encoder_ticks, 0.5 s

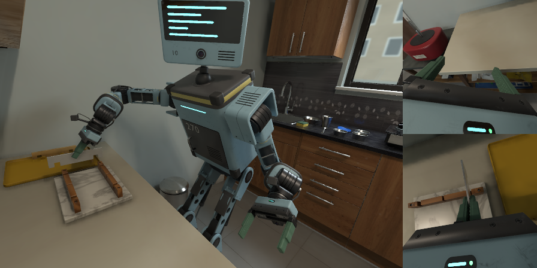R joints 116 53 -99 115 -131 68 74, 583 -250 928, 62 -2 -78, -3 -100 0, 4. L joints -11 2 52 144 55 -54 131, 308 471 890, 90 15 -41, -4 -91 -42, 110. Torso joints 410. Base. Camera 710 636 1300, -66 -69 -31, -74 67 7
3370,2652,923,3357,556,2819,2889,4,1928,2067,2635,3684,2673,1437,3533,110,410,0,0,2048

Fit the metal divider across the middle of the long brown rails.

3359,2503,922,3365,525,2913,3021,0,1929,2067,2637,3686,2674,1436,3535,110,409,0,0,2048
